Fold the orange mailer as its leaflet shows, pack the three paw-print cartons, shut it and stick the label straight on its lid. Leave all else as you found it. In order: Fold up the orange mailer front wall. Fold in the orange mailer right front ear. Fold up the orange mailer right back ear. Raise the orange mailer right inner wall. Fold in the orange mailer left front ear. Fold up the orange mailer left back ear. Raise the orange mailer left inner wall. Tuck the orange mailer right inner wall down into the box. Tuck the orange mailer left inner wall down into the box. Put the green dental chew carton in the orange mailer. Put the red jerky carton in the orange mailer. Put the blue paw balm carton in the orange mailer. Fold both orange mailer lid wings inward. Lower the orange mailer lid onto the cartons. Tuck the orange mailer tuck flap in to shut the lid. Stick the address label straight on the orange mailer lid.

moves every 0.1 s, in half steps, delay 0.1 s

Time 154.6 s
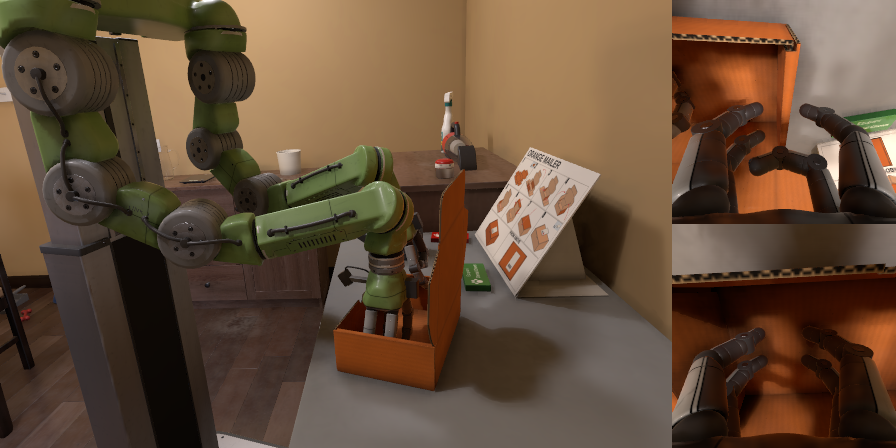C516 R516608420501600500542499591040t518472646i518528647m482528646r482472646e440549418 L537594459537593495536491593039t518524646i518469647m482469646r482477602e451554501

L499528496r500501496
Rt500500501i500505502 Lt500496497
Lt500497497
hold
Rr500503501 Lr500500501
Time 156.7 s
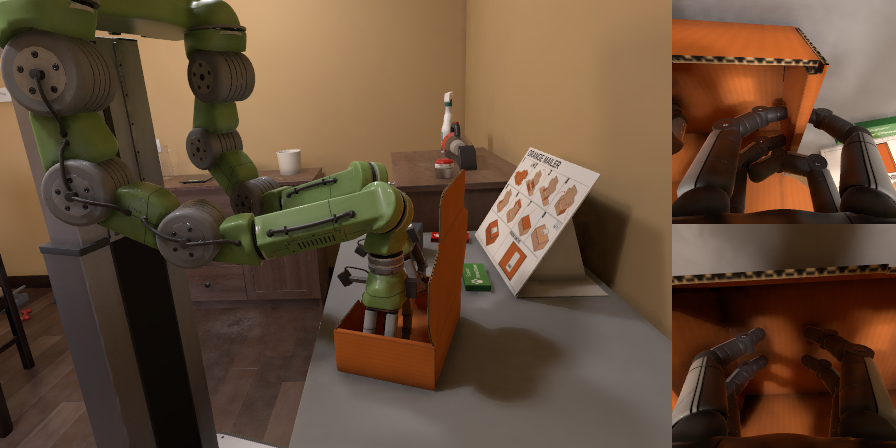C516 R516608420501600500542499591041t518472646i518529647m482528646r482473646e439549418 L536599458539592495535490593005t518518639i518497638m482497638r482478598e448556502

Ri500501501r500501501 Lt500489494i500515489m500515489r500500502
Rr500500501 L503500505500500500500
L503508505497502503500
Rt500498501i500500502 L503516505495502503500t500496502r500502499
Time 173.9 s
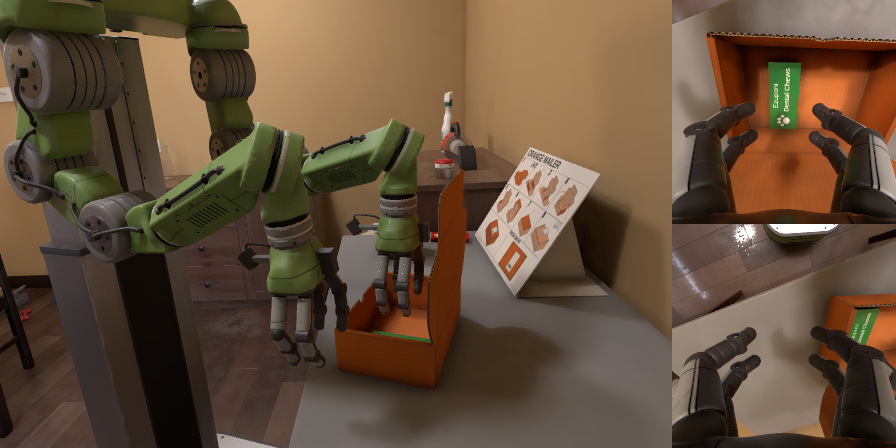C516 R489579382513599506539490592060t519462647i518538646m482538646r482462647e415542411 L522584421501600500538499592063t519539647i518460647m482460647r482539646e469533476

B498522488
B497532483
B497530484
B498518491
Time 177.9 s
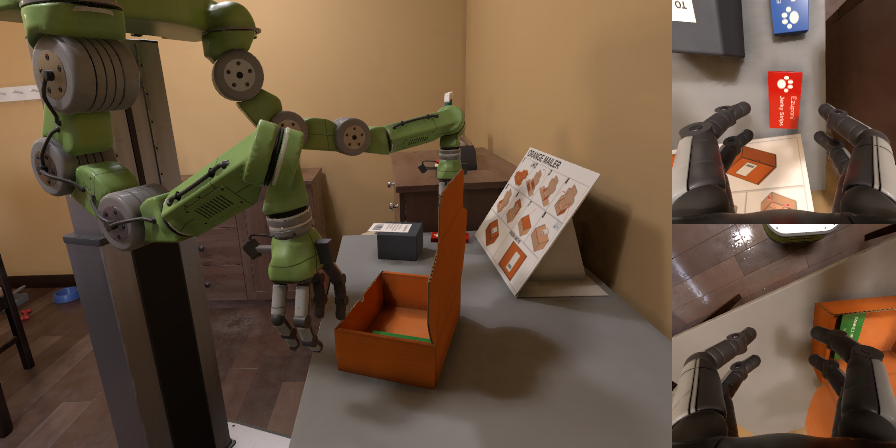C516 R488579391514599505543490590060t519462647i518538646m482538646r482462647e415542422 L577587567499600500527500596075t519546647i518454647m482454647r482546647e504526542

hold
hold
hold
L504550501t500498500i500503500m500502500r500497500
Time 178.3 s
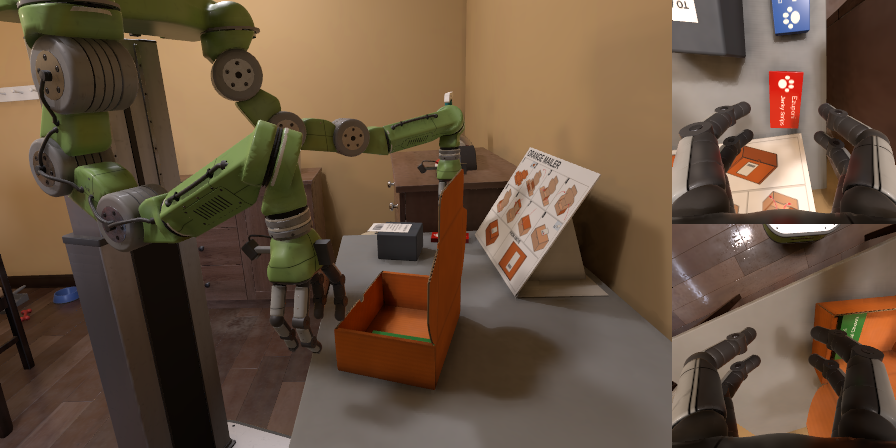C516 R488579391514599505543490590060t519462647i518538646m482538646r482462647e415542422 L577587566500600500527500596075t519546647i518454647m482454647r482546647e504527542

L506598500499500498500t500492499i500511499m500511499r500488499
L502600499t500498500i500504500m500503500r500496500
L500566500t500501500i500498500m500499500r500502500
L498540499m500495500
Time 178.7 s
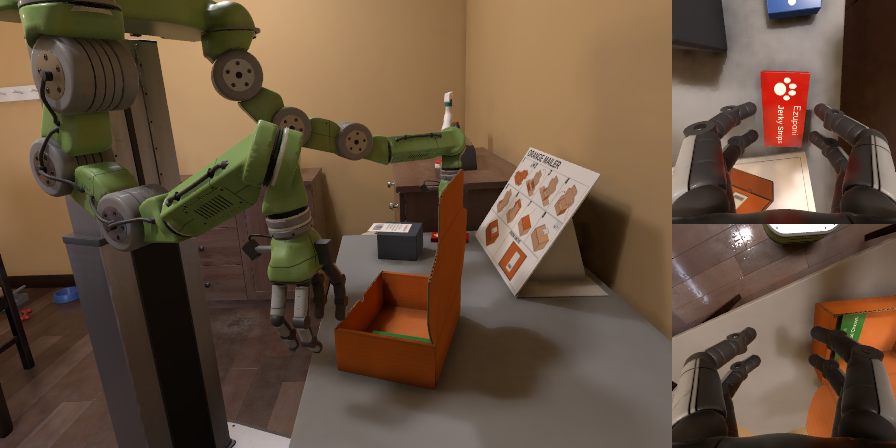C516 R488579391514599505543490590060t519462647i518538646m482538646r482462647e415542422 L578604567500600500527500596065t519542647i518461647m482460647r482539646e506529542

L495524497
L498508499
hold
hold
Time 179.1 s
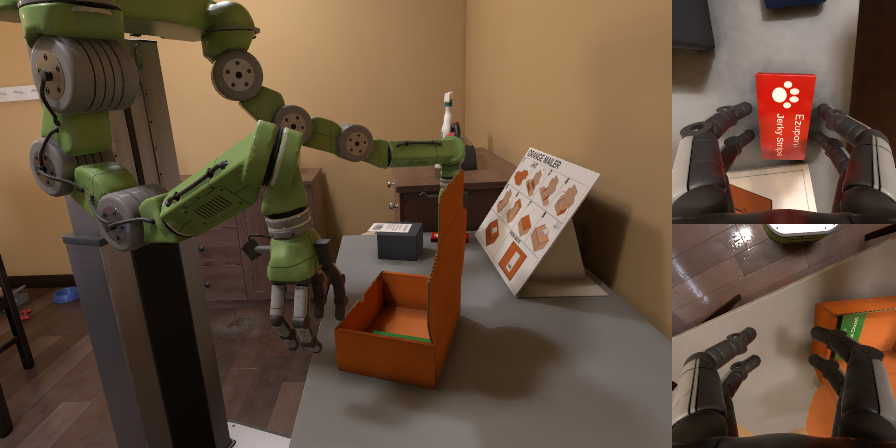C516 R488579390514599505543490590060t519462647i518538646m482538646r482462647e415542422 L578608567500600500527500596072t519544647i518456647m482456647r482544646e506530542

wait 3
L497498497
hold
Li500499500
hold
hold
Lt500494500i500505500m500506500r500494500
Lt500489500i500511500m500511500r500489500
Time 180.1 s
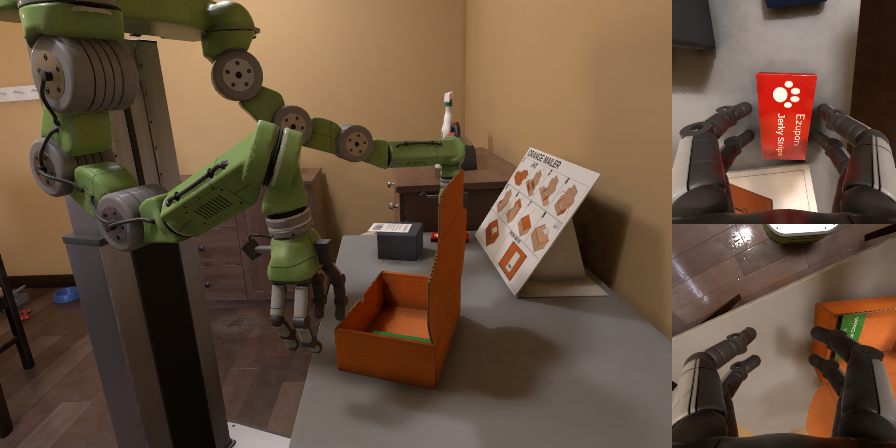C516 R488579390514599505543490590060t519462647i518538646m482538646r482462647e415542422 L578608566500600500527500596072t519544647i518456647m482456647r482544646e506531542

Lt500488500i500512500m500512500r500488500
Lt500498500i500507500m500506500r500494500
Lt500490498i500514497m500515497r500486497
Lt500476493i500534489m500534489r500466489
Lt500463485i500549478m500549477r500451477
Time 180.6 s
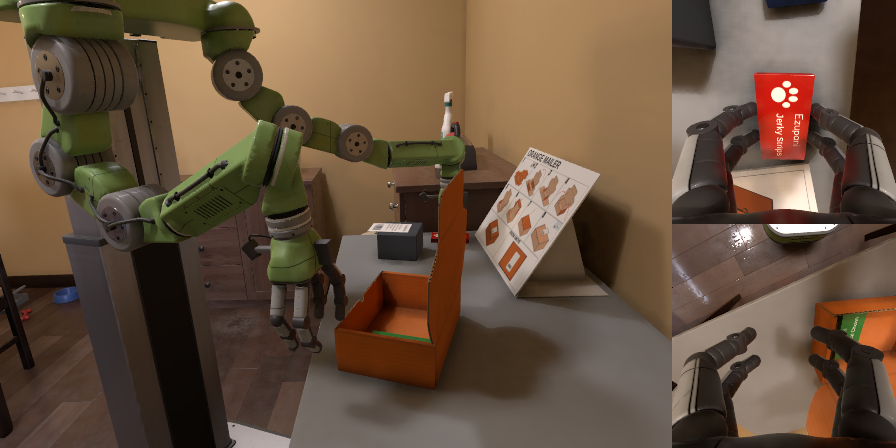C516 R488579390514599505543490590060t519462647i518538646m482538646r482462647e415542422 L578608566500600500527500596053t519534647i518465646m482465646r482535646e506531542

Li500549477m500549476r500451476
Li500549478m500549477r500452477
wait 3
L498470499
L493442498
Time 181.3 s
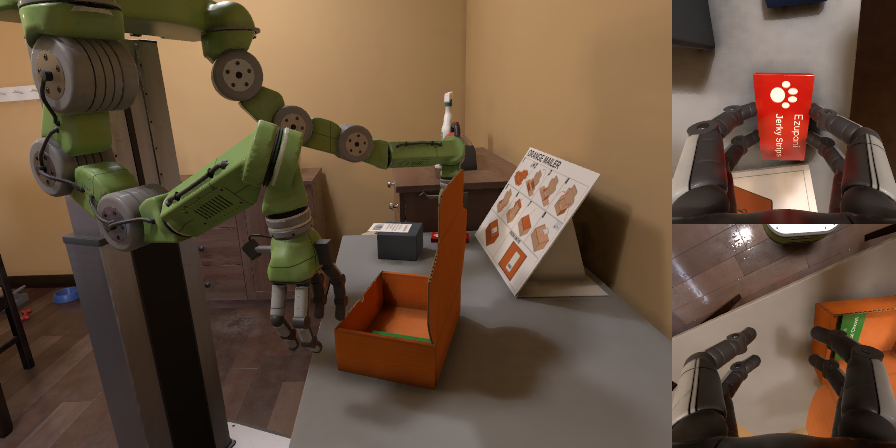C516 R488579391514599505543490590060t519462647i518538646m482538646r482462647e415542422 L578608566500600500527500596051t519532646i518465646m482466646r482533646e505531542

L476414496
L452400492498502501500e458512491
Re502498499 L428396480e443520482
L415408461501504502500
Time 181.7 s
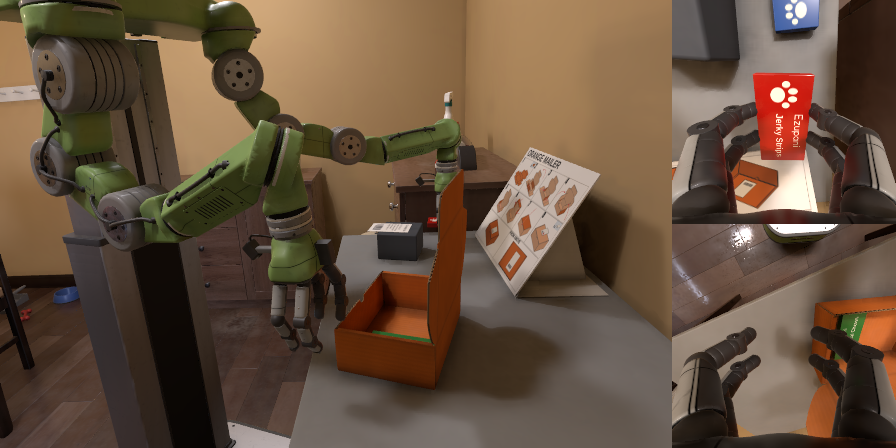C516 R488579391513599505543490590060t519462647i518538646m482538646r482462647e415541422 L574593566501600500527500596051t519532646i518465646m482466646r482533646e500533541

L425446435
L446480413499504504500
L454498392497504505500
L455500378499504502500
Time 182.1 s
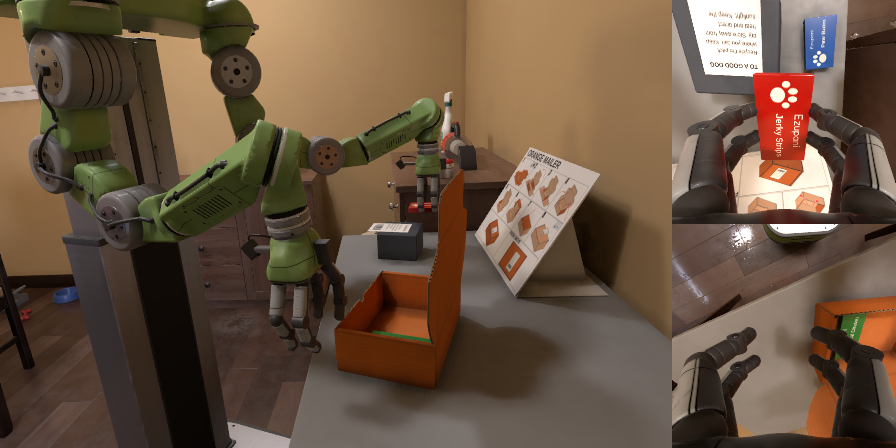C516 R487579390514599505543490590060t519462647i518538646m482538646r482462647e415541422 L559581553502600501529499596051t519532646i518465646m482466646r482533646e486537533

L449500365499504502500
L443498358499504502500
L443498358
L446498361499504502500
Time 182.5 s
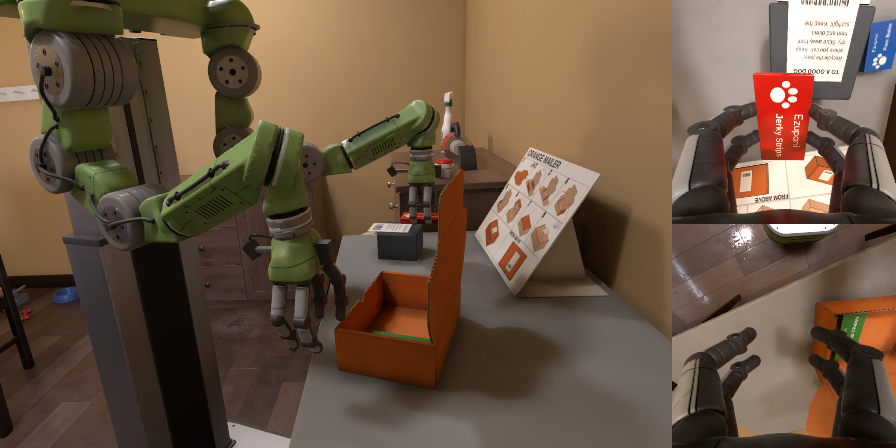C516 R488579390514599505543490590060t519462647i518538646m482538646r482462647e415541422 L548581523501600501532499595051t519532646i518465646m482466646r482533646e472539520

L447500365
L448500369497504503500
L449500371
L451500372498504501500e485500469
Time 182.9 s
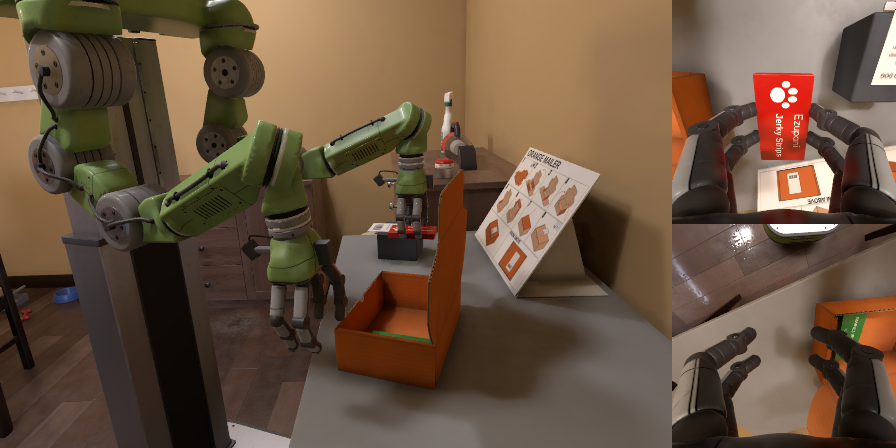C516 R488579390514599505543490590060t519462647i518538646m482538646r482462647e415541422 L539581499501600501534499594051t519532646i518465646m482466646r482533646e466538515

L454500374498504501500
L460502374
L475504370498504501500
L489510366498504501500
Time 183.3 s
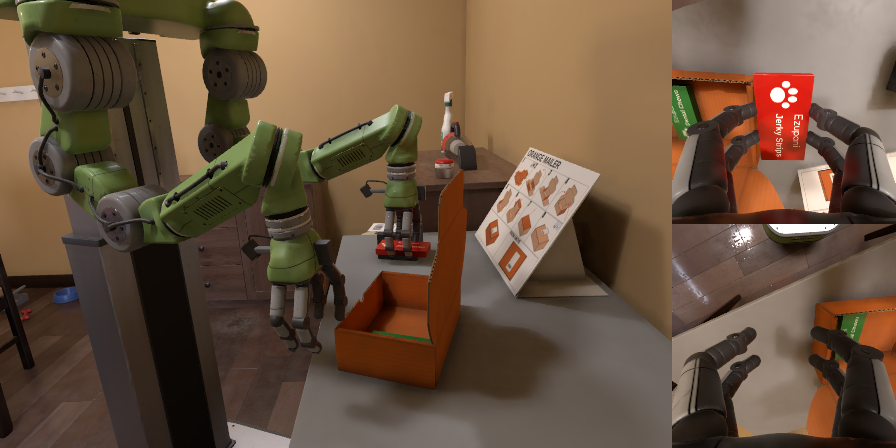C516 R488579390514599505543490590060t519462647i518538646m482538646r482462647e415542422 L530581472501600501536499593051t519532646i518465646m482466646r482533646e464537508

L502514363498504501500
L511514371
L508506415
L500500469
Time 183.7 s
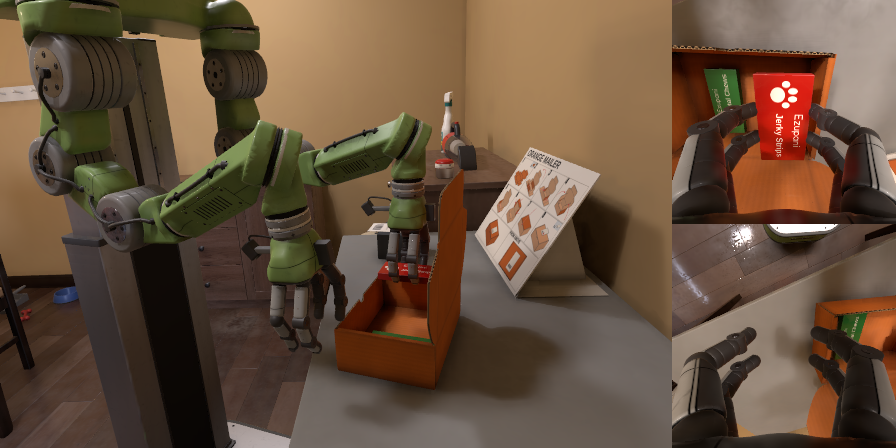C516 R488579390514599505543490590060t519462647i518538646m482538646r482462647e415542422 L531584442500600501538499592051t519532646i518465646m482466646r482533646e474533491

hold
hold
L499498502
hold
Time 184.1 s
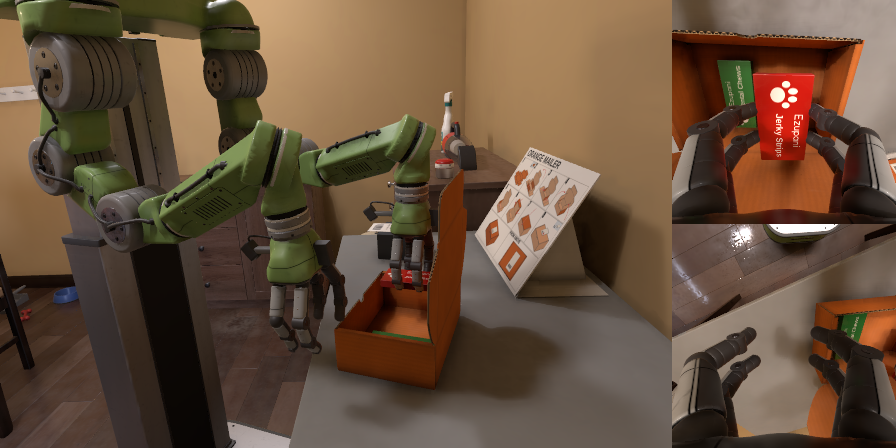C516 R487579390514599505543490590060t519462647i518538646m482538646r482462647e415542422 L531584441501600500538500592051t519532646i518465646m482466646r482533646e473533491

hold
hold
hold
hold
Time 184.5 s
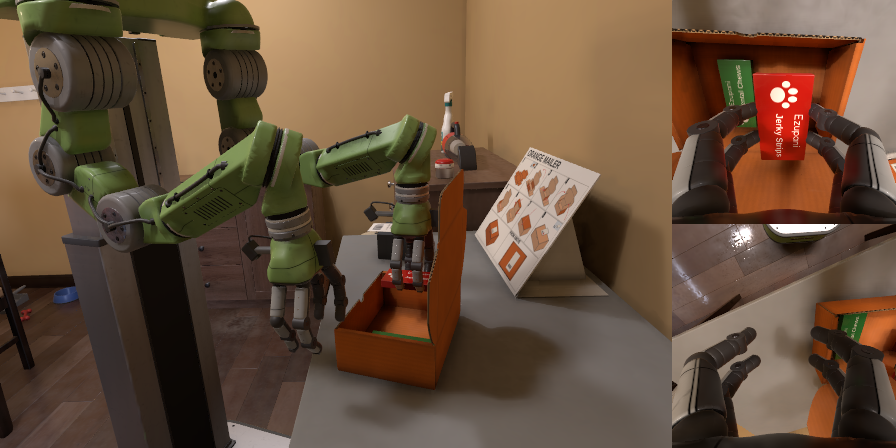C516 R488579390514599505543490590060t519462647i518538646m482538646r482462647e415542422 L531584441500600500538500592051t519532646i518465646m482466646r482533646e473533491

hold
hold
L499500504
hold
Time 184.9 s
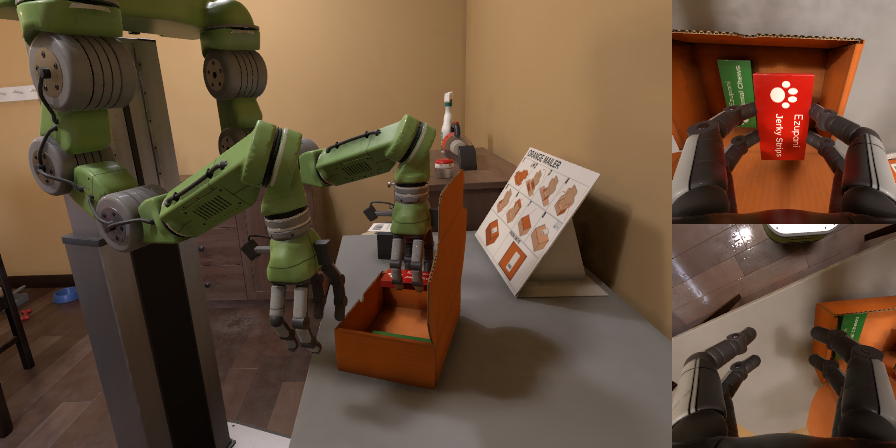C516 R488579390514599505543490590060t519462647i518538646m482538646r482462647e415542422 L531584441501600500538500592051t519532646i518465646m482466646r482533646e473533491

hold
hold
L499544502500502500500
L501588502
L501602504
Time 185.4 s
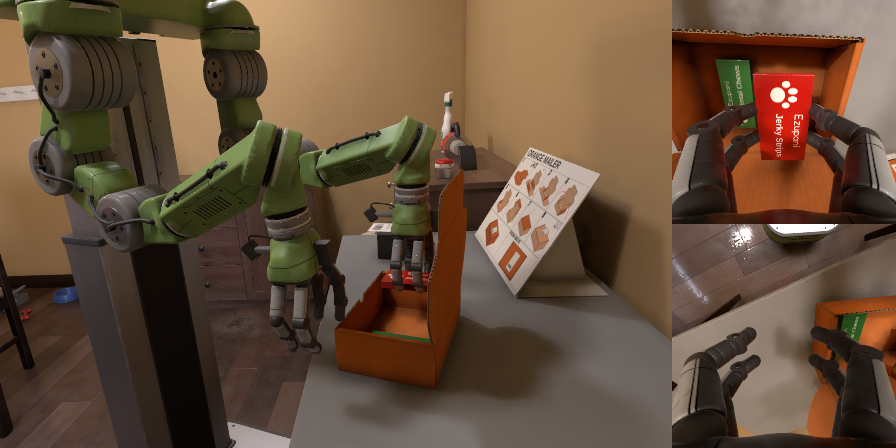C516 R488579390514599505543490590060t519462647i518538646m482538646r482462647e415542422 L531591441500600500539500592051t519532646i518465646m482466646r482533646e473537492

L501584502
Re502498499 L498558501e499530502
L498534501
L499514502
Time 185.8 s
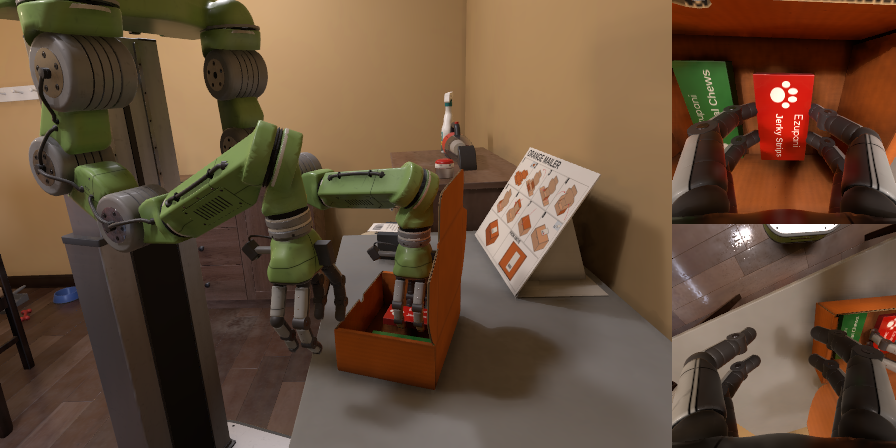C516 R488579390514599505543490590060t519462647i518538646m482538646r482462647e415542422 L531606441500600501539500592051t519532646i518465646m482466646r482533646e473543492

hold
hold
hold
L498500501t500482495i500527492m500528492r500474492
Lt500501500i500501500m500501500r500499500
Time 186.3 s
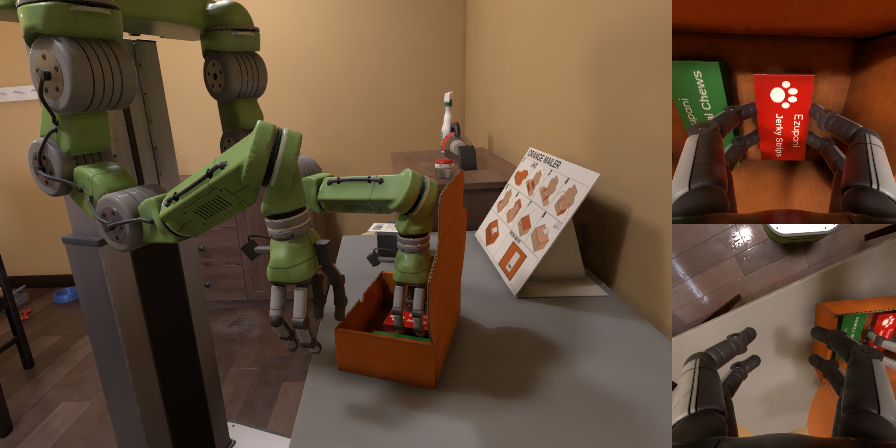C516 R488579390514599505543490590060t519462647i518538646m482538646r482462647e415541422 L531607441500600500539500592051t519532646i518465646m482466646r482533646e473544492

Li500499500m500499500r500501500
Lt500501500i500499500m500499500r500501500
Lt500501500i500499500m500499500r500501500
Lt500502500i500498500m500498500r500502500
Lt500505500i500495500m500495500r500505500
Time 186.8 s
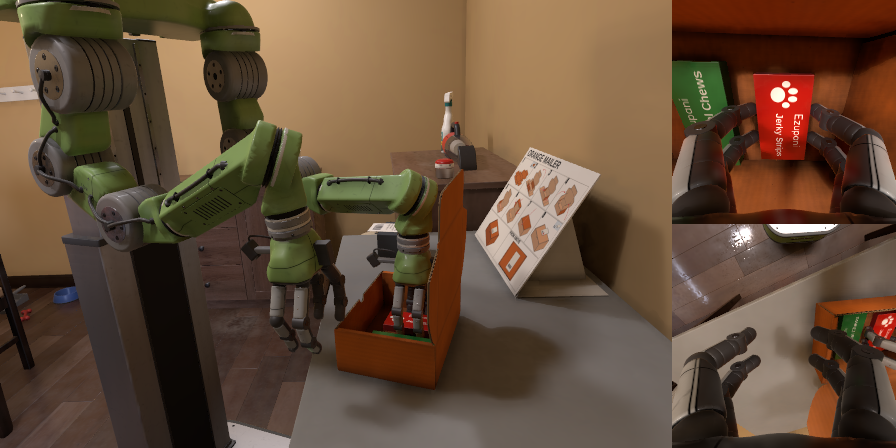C516 R488579390514599505543490590060t519462647i518538646m482538646r482462647e415541422 L531608441500600500539500592057t519536646i518462646m482463646r482536646e473544492

Lm500496500
Li500498500m500498500
hold
Lt499501501r500501501
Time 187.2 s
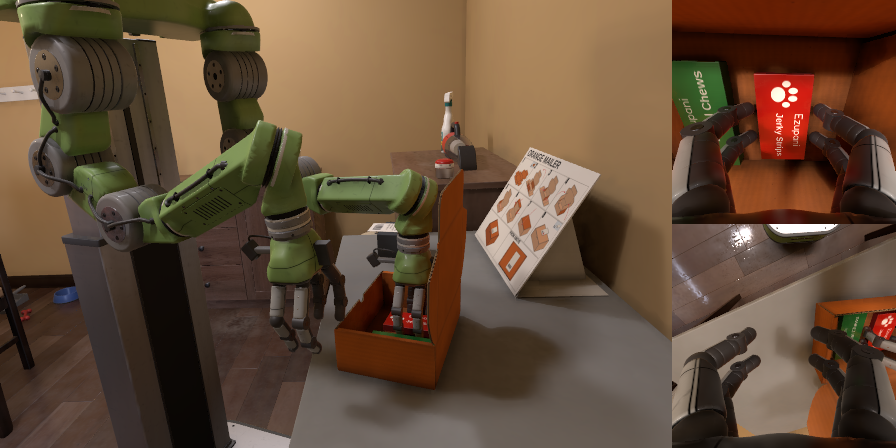C516 R488579390514599505543490590060t519462647i518538646m482538646r482462647e415541422 L531608441500600500539500592066t519540646i518459646m482459646r482541646e473544492

hold
L499484502
L499456502
L500416500
L498376501
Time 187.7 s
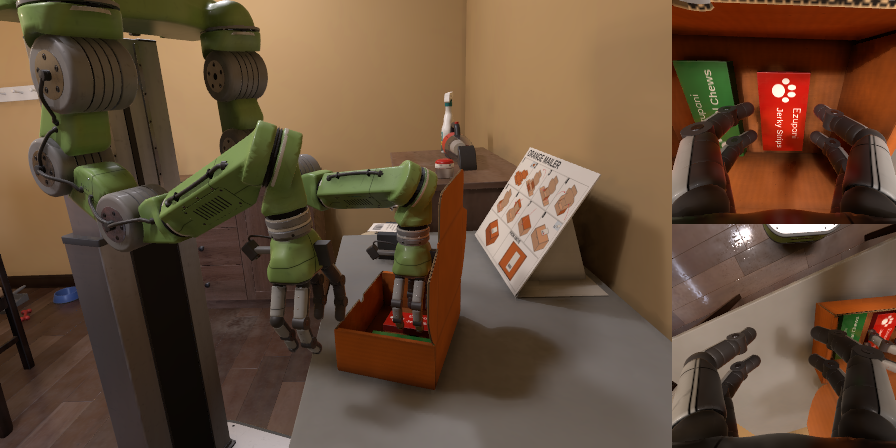C516 R488579390514599505543490590060t519462647i518538646m482538646r482462647e415541422 L531599441501600500539500592066t518541647i518459646m482459646r482541647e472541492

L499382502
L499436502
L499484502
hold
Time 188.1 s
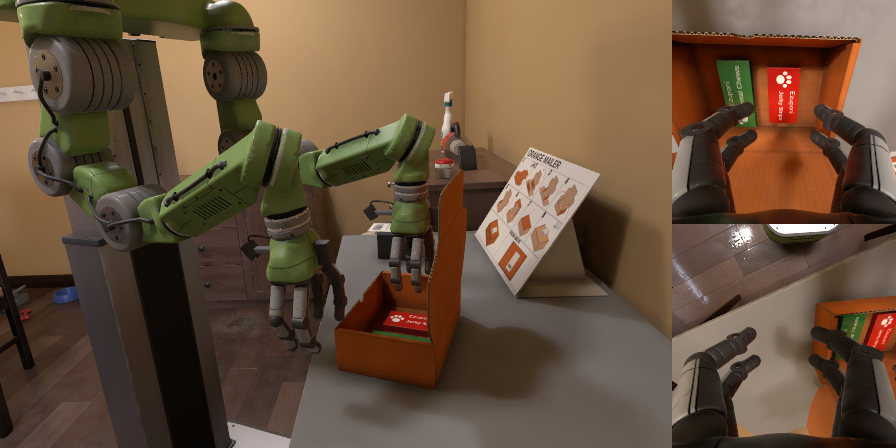C516 R487579390514599505543490590060t519462647i518538646m482538646r482462647e415542422 L531584441501600500539500592066t518541647i518459646m482459646r482541647e473534492

hold
L502492553500498500500t500501500i500499501m500499501r500501500
L506486606500494500500
L507484635498492501500m500499500
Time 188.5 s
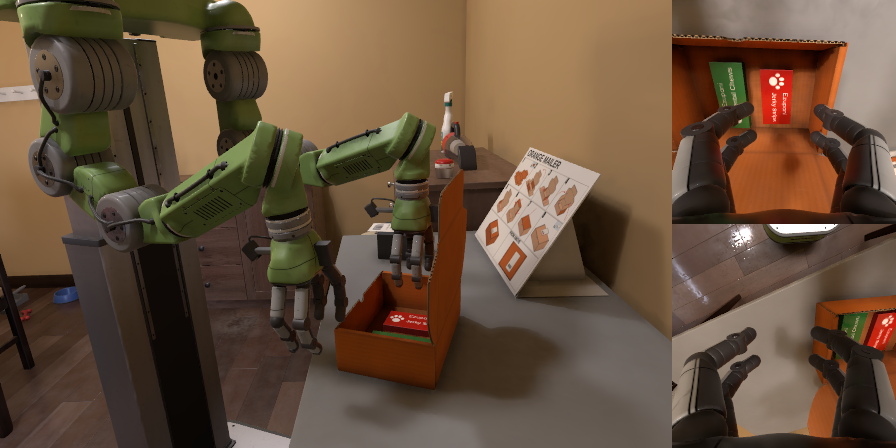C516 R488579390514599505543490590060t519462647i518538646m482538646r482462647e415541422 L532583448501600500538500592067t518541647i518458647m482459647r482541647e473534494

L509488634500494500500
Re502498499 L511492634502494501500e479514553
L511496632502492501500
L511500632502492501500
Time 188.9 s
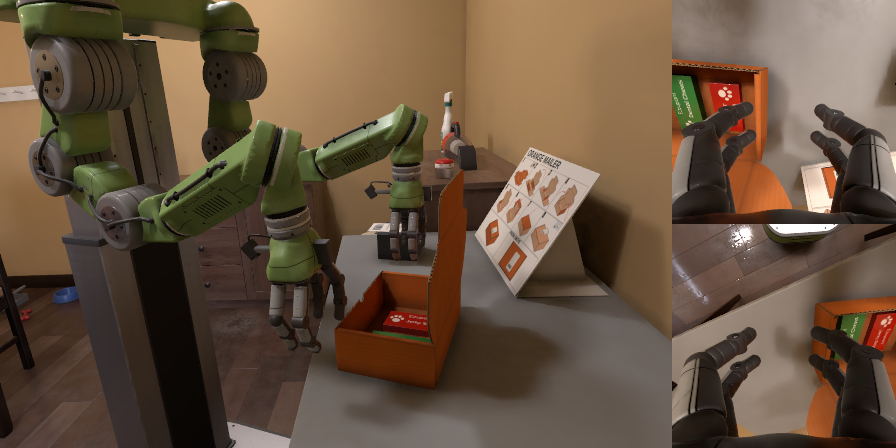C516 R488579390514599505543490590060t519462647i518538646m482538646r482462647e415541422 L534581475501600499533501594068t518542647i518458647m482458647r482542647e467537507

L509500632502492499500
L507500633502494499500
L509498632502494499500
L509498632502492501500
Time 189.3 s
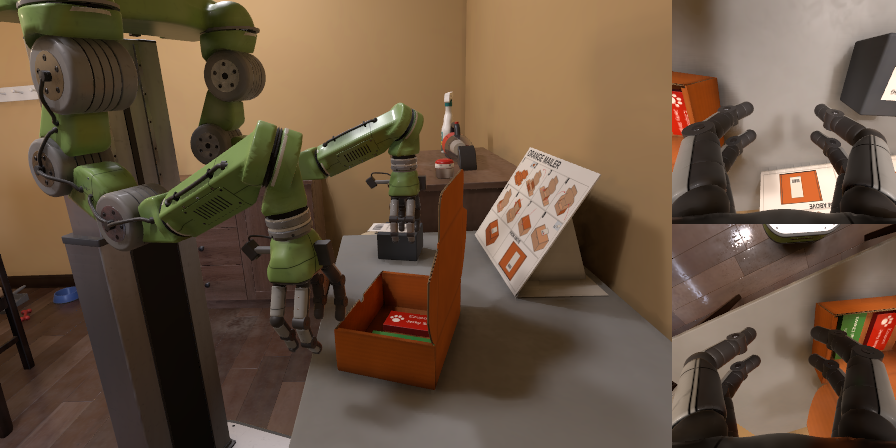C516 R488579390514599505543490590060t519462647i518538646m482538646r482462647e415541422 L536581506501600499528501596068t518542647i518458647m482458647r482542647e462539517

L509500632502492501500
L511500632502492499500
L511500632502492499500
L509500632502494499500
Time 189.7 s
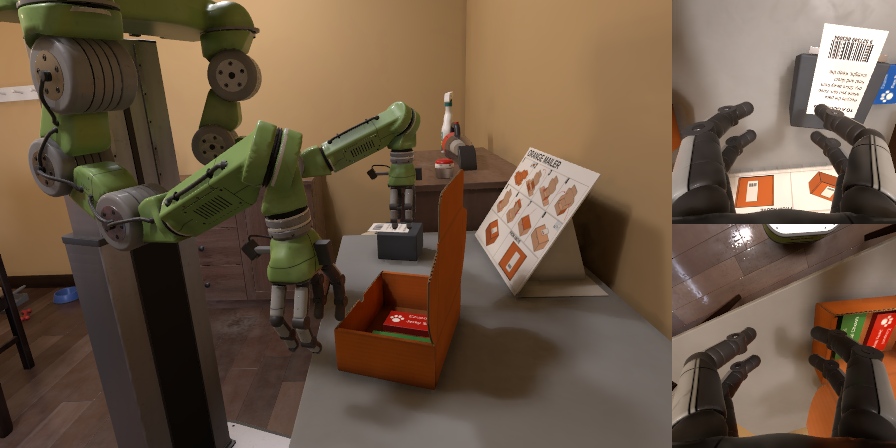C516 R488579390514599505543490590060t519462647i518538646m482538646r482462647e415541422 L538581533500600499522501597068t518542647i518458647m482458647r482542647e465539524

L509502632502494499500
L508508630502492499500
L508518630504492499500
L508526630504492499500
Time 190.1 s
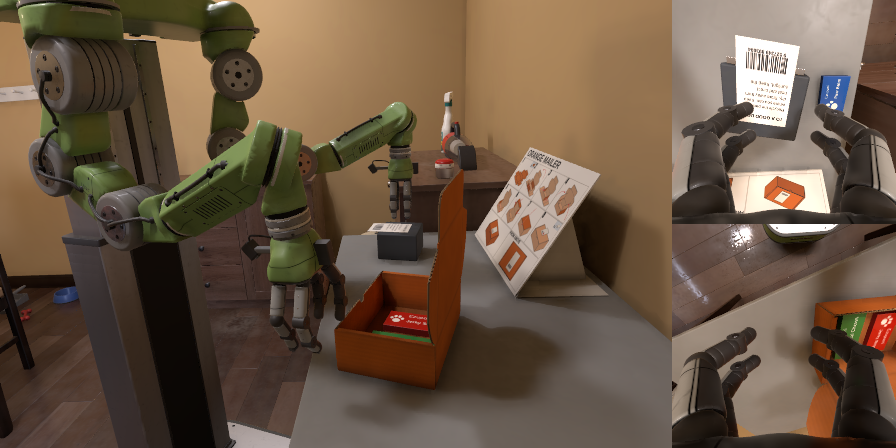C516 R488579390514599505543490590060t519462647i518538646m482538646r482462647e415541422 L540583557499600499518502598068t518542647i518458647m482458647r482542647e470539530

L508528622501494498500
L504516578501496498500
L500504531
hold
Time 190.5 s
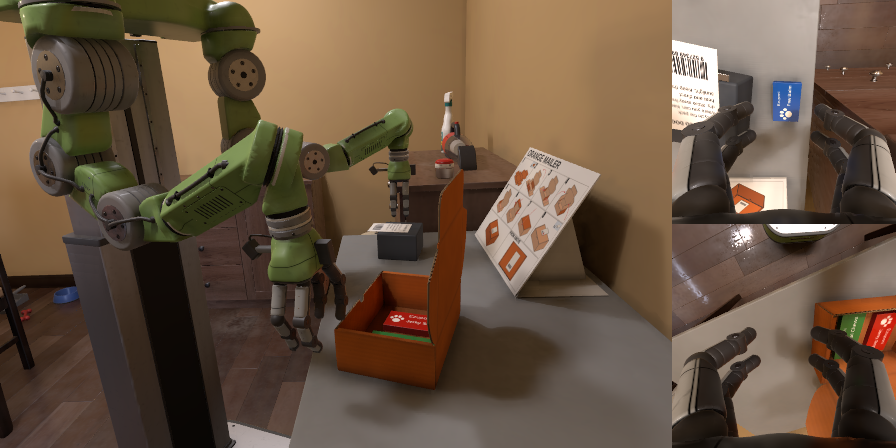C516 R488579391514599505543490590060t519462647i518538646m482538646r482462647e415541422 L542588577500600499515501599068t518542647i518458647m482458647r482542647e476540541

hold
hold
hold
hold
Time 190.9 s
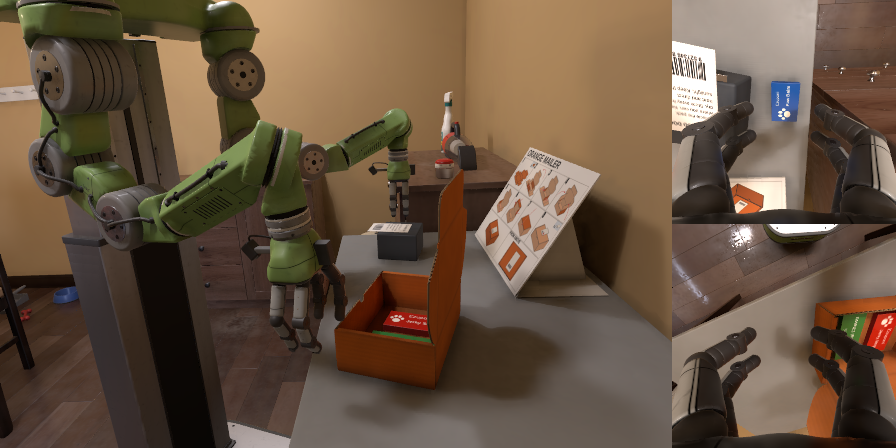C516 R488579390514599505543490590060t519462647i518538646m482538646r482462647e415541422 L542587577500600500515500599068t518542647i518458647m482458647r482542647e476540540

hold
hold
L497496497
hold
L497498497
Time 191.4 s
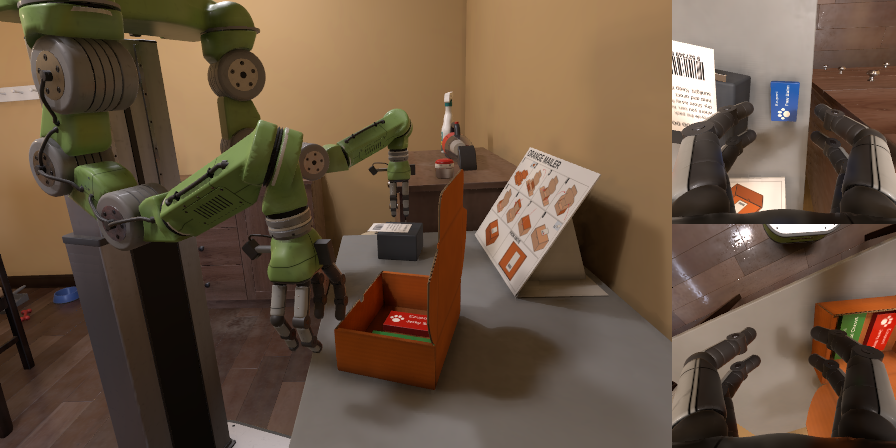C516 R488579391514599505543490590060t519462647i518538646m482538646r482462647e415541422 L542587577500600500514500599068t518542647i518458647m482458647r482542647e476540540

hold
hold
hold
L501548504t500498500i500502500m500503500r500498500
L503596505t500492499i500511499m500511499r500489499
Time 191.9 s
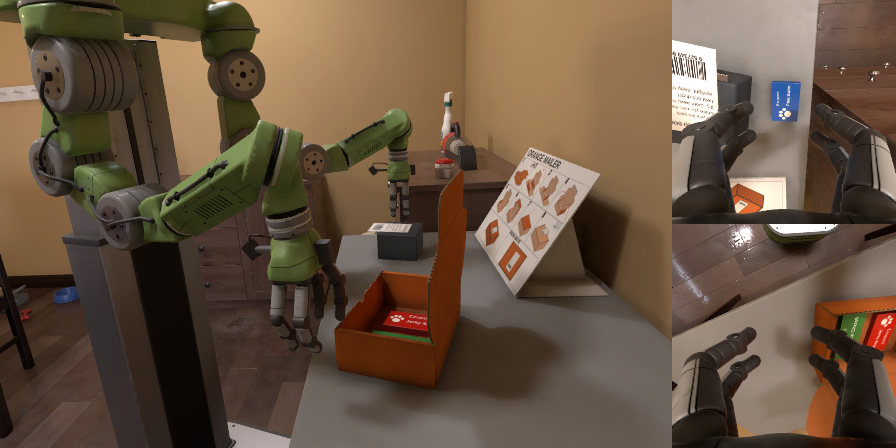C516 R488579390514599505543490590060t519462647i518538646m482538646r482462647e415541422 L542588577501600500515500599068t518542647i518458647m482458647r482542647e476542540

L501598504500502500500t500498500i500503500m500503500r500497500
L501568502i500499500m500499500r500501500
L498542501i500496500
L498526499
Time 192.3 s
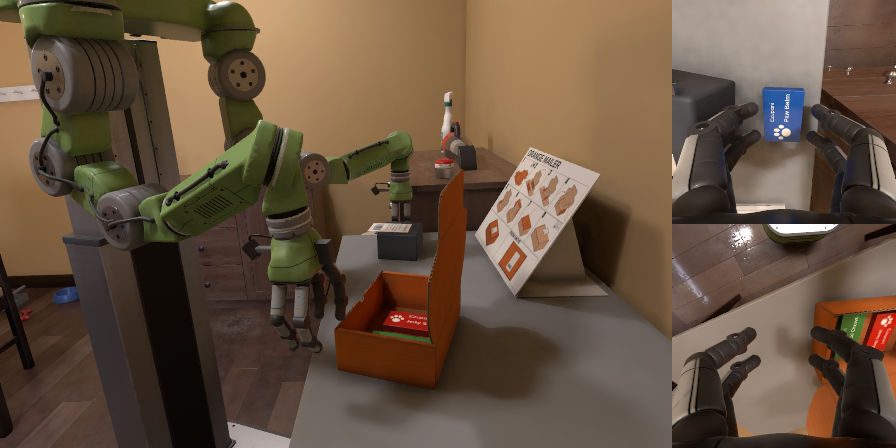C516 R488579391514599505543490590060t519462647i518538646m482538646r482462647e415541422 L543605578500600499515501599060t518538647i518462647m482463646r482537647e476547540

hold
L498502499
hold
hold
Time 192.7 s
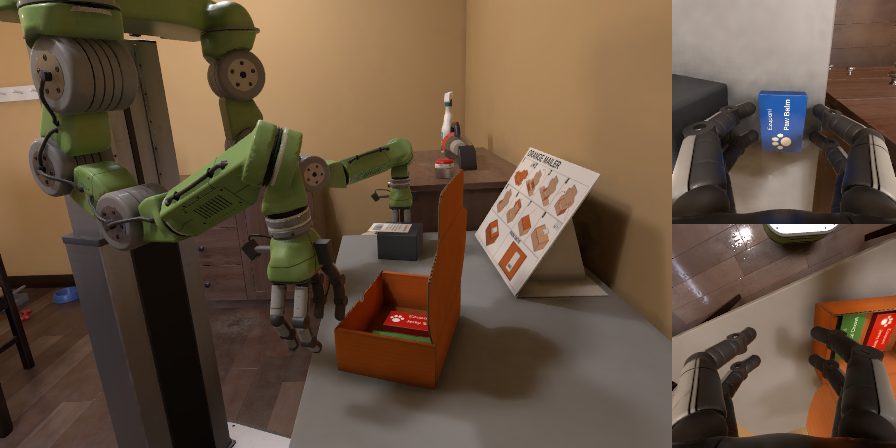C516 R488579390514599505543490590060t519462647i518538646m482538646r482462647e415541422 L543608578500600499515501599063t518539647i518460647m482461646r482539647e475548540

Lt500497500i500503500m500503500r500497500
Lt500491500i500508500m500508500r500492500
Lt500488500i500512500m500512500r500488500
Lt500493500i500512500m500511500r500488500
Li500505500m500505500r500495500
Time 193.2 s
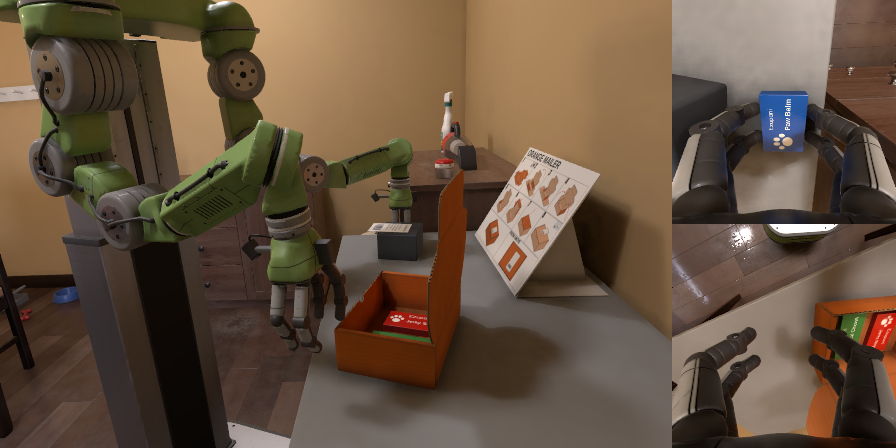C516 R488579390514599505543490590060t519462647i518538646m482538646r482462647e415541422 L543608578500600500515500599047t518531647i518468647m482469647r482532647e475548540

Lt500492498i500510498m500509498r500491498
Lt500477492i500529490m500529490r500471490
Lt500465485i500546478m500545478r500454478
Lt500463482i500550473m500549473r500451473
Lt500464483r500452475
Lm500549474
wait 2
L498448499
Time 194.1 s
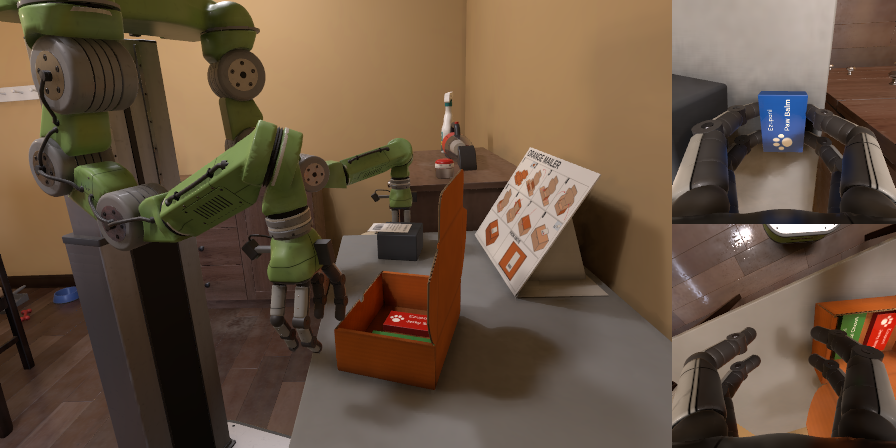C516 R488579390514599505543490590060t519462647i518538646m482538646r482462647e415541422 L543608578500600499515501599043t518528646i518469646m482470646r482529646e475548540

L498400499
L498386501
L495406497
L497432490
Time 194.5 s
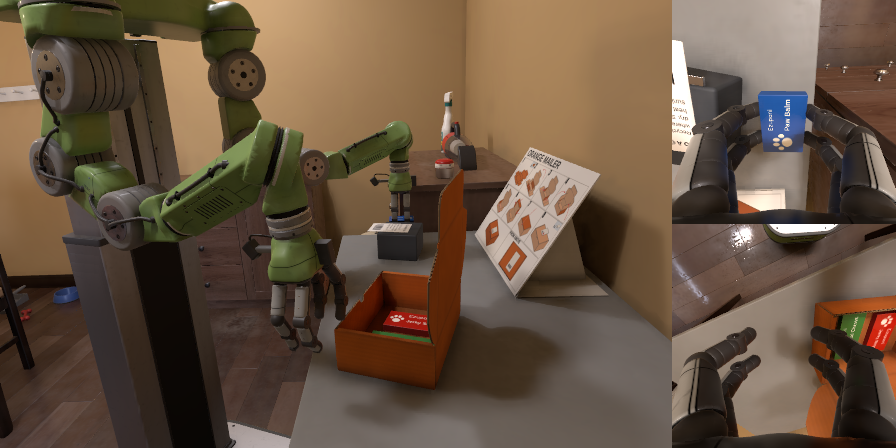C516 R488579391514599505543490590060t519462647i518538646m482538646r482462647e415541422 L543593578501600500515500599043t518528646i518469646m482470646r482529646e476543540

L497456472
L490472430501504502500
L482480389500506500500
L477484353500506500500
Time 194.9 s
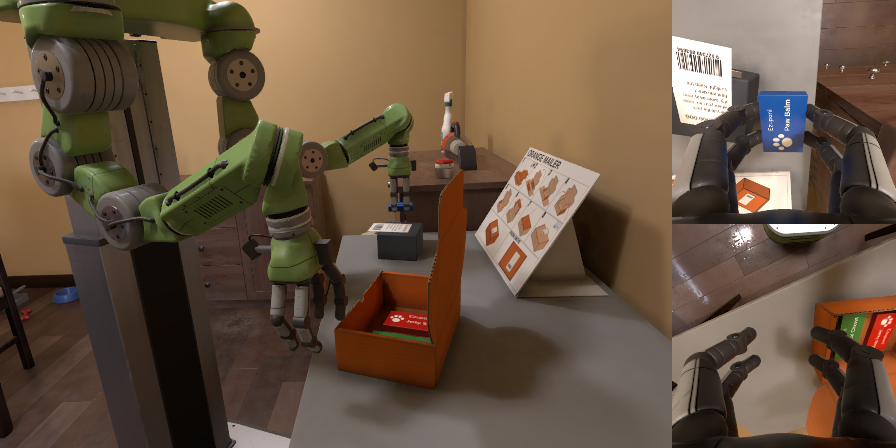C516 R488579391514599505543490590060t519462647i518538646m482538646r482462647e415541422 L541583568500600500517500599043t518528646i518469646m482470646r482529646e472539534

L478488340498506501500e453500442
L479492344499508502500e460500451
L480496358499508502500e469500461
L481500366498506501500
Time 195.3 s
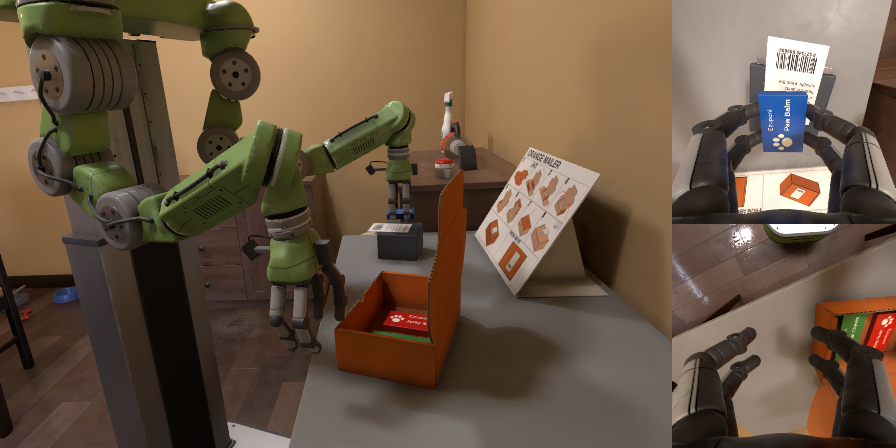C516 R487579390514599505543490590060t519462647i518538646m482538646r482462647e415541422 L537581536501600501522499598043t518528646i518469646m482470646r482529646e463539523

L481502368496506501500
L482498370496506501500
L481498368498506501500
L481498366498506501500
